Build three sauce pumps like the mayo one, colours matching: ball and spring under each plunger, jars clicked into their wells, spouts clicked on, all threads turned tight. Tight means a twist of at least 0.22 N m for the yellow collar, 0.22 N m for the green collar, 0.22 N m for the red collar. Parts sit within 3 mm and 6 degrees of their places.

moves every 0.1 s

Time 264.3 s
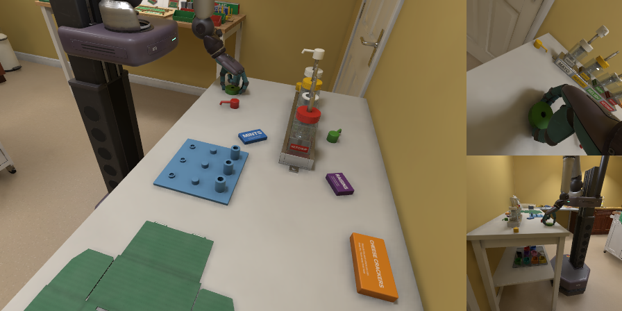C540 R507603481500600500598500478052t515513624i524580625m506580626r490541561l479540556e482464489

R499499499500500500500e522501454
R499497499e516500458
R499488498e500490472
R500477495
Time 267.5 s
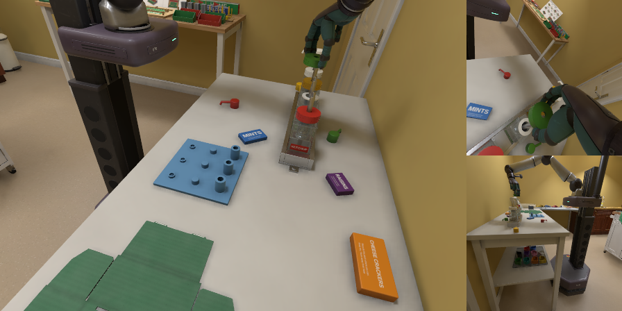C540 R559549412500600501480499598052t515513624i524580625m506580626r490541561l479540556e490472422

R509516490500487500500
R504514496
hold
R499504500
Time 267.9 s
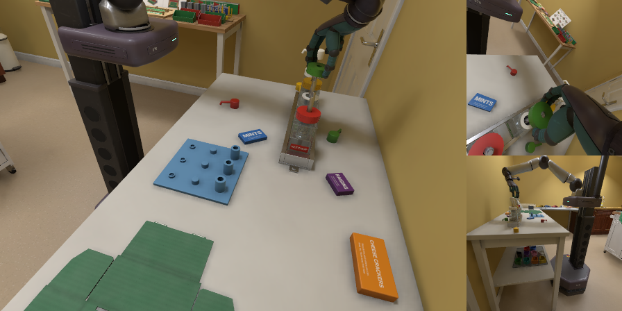C540 R561553410500600501472499596052t515513624i524580625m506580626r490541561l479540556e495480420

R499501500
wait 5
R498499501
hold
hold
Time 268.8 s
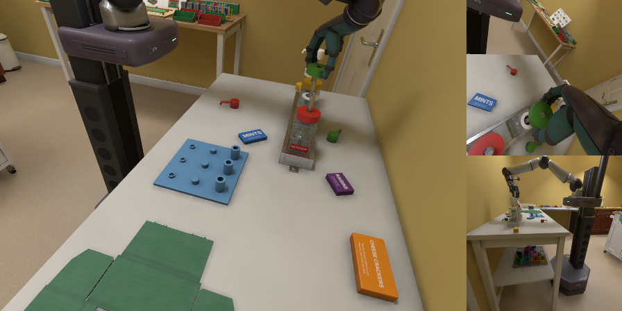C540 R561554410500600500473500596052t515513624i524580625m506580626r490541561l479540556e495480421

hold
R499505501t499507499i500497500m500497499r500499501l500500501
R498511501t500516498i499493500m500492498r499500500
R498517501t501526496i499488499m500487497r499500498l500501499
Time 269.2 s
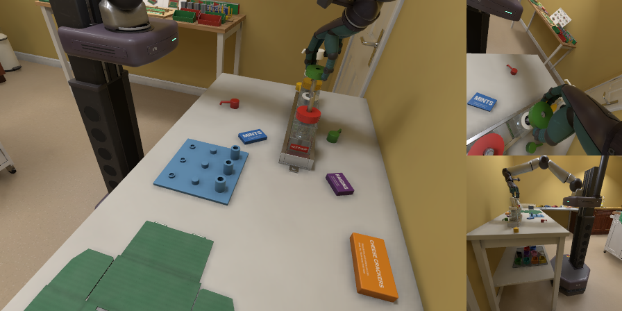C540 R560555410500600500473500596051t515514624i524580625m506580625r490541562l479539556e495480420

R499519500t502530494i499485498m500485496l500500498
R499518500r500500497l501501498
R499516500t502530493i498484497m499484496r500501497l500501498
R498511500l500501498
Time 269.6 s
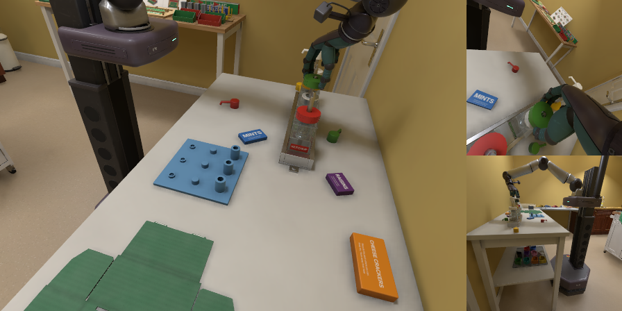C540 R560562410500600500473500596049t514515624i524579625m506579625r490542558l478541553e496483420

Rr500501498l500501498
hold
Ri499485498r500501498l500501498
hold
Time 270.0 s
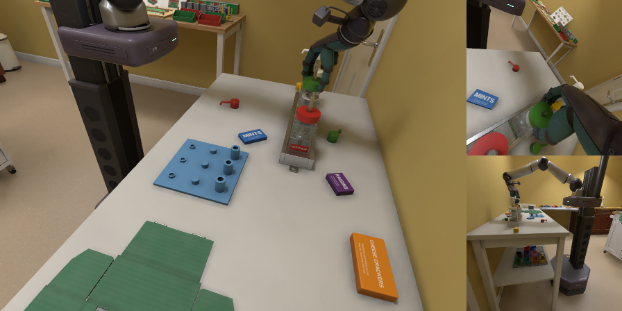C540 R560563410500600500473500596049t514515624i524579625m506579625r490543556l478542551e496483420

hold
R499508500
R500517500
R499522500
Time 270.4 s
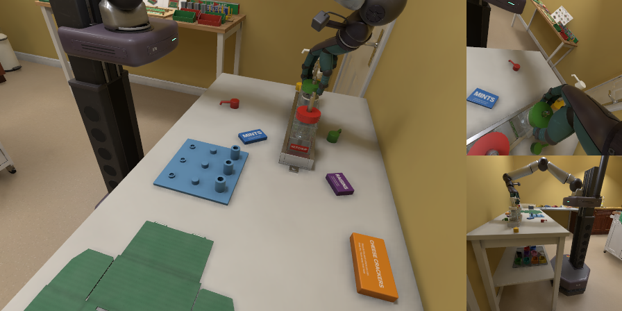C540 R560565410500600500473500596049t514515624i524579626m506579625r490543556l478542551e497484419

R499521500
R499517500
R499512500
R499508500
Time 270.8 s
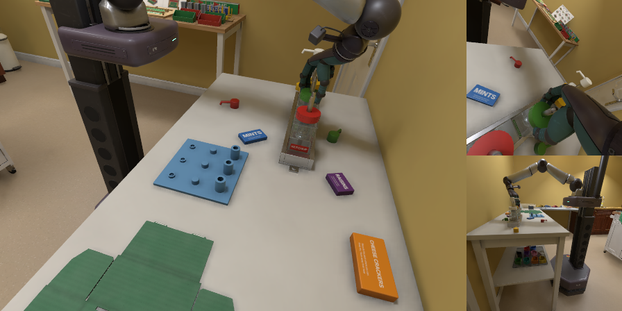C540 R561571410500600500473500596049t515515624i525578626m506579625r490543556l478542551e498487419

hold
hold
R499503500499510500500
R498503500499522500500
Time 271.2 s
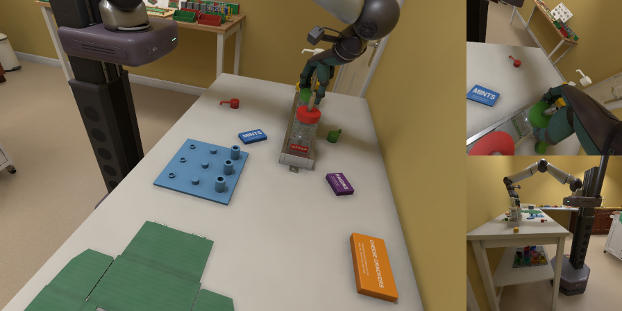C540 R561571410500600500477500597049t514515624i525579626m506579625r490543556l478542551e498487419

R498503499500538500500e483472500
R497503499500551500500t504530492i497485497
R497503499500560500500
R497503500500564500500
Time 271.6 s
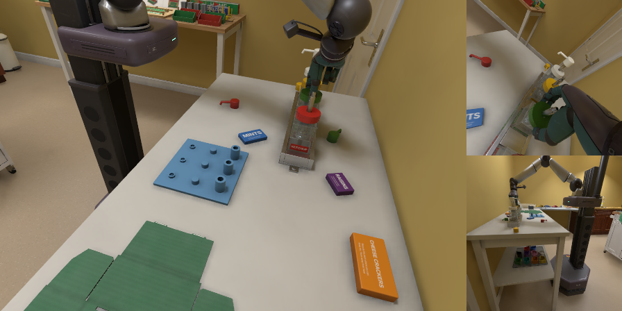C540 R560571410500600500531500595049t515515624i524578625m506579625r490543556l478542551e491476419

R497503500500566500500
R497503500500566500500e476461524
R497503500500566500500
R497503501500566500500
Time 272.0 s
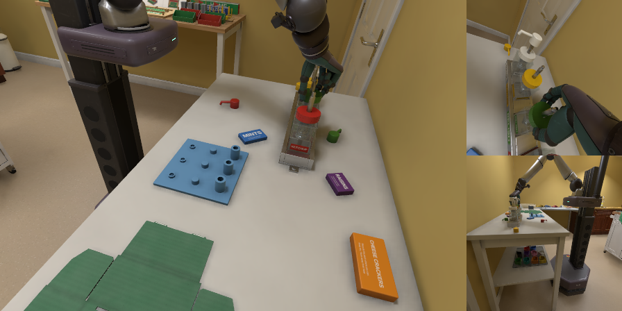C540 R560572410500600500586500551049t515514624i524578625m506578625r490543556l478542551e482463425

R496503501500566500500
R496503501500565500500
R496503501500558500500
R496504502500550500500
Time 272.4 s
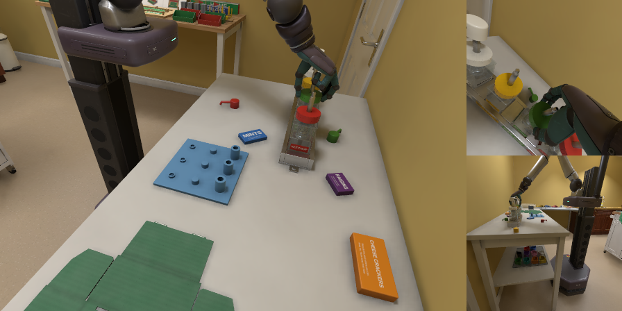C540 R560572410500600500599500485049t515515624i524579625m505579625r490543556l478542551e479455437

R496504502500544501500e524506575
R497504502500542501500e531519591
R497504502500541501500e533534603
R498504502499540500500e533552608
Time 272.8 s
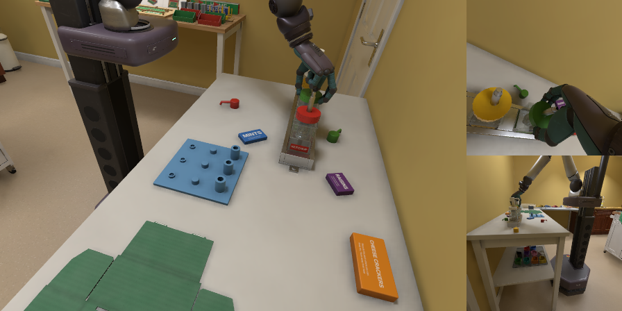C540 R560572410500600501581501442049t515516624i524579625m505579625r490543556l478542551e486459462

R498504502499542500500t502529494i498483498m501485497
R498503502499546501500
R499502502499551501500
R499503503499556501500
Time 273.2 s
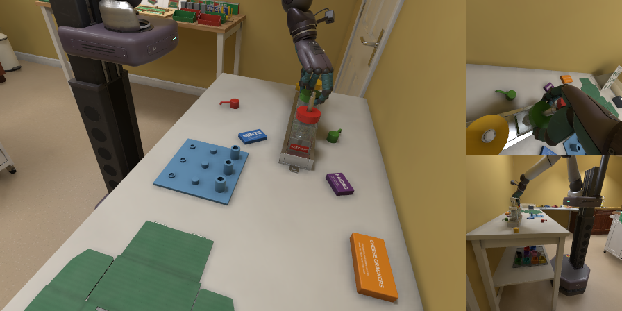C540 R560572410500600501550501413049t515515624i524579625m506579625r490543556l478542551e494483495

R499503503499561501500i498485498
R499503502499564501500
R499503502499566501500e525558480
R499504501500566500500
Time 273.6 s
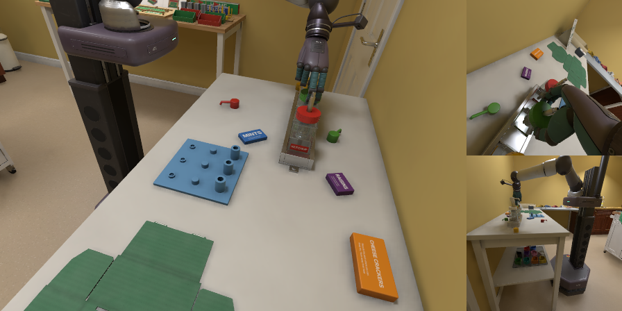C540 R560572411500600500475500403049t513515624i525579625m506580625r490543556l478542551e500508501

R499503500500565500500t505529493
R498503500500556501500e524518447
R498503500500545501500
R498503500500528501500
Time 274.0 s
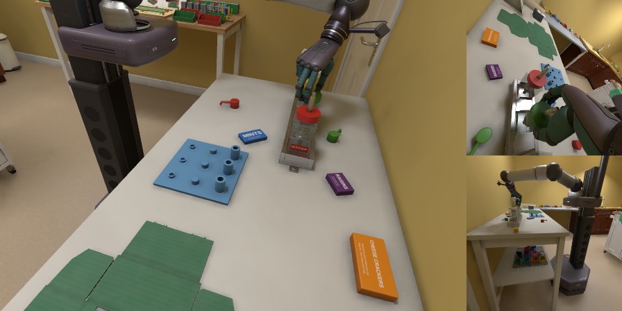C540 R560572411500600499425500434049t514515624i525579625m506580625r490543556l478542551e508515486

R498503500501515500500
hold
Rt505530493m499484496
hold
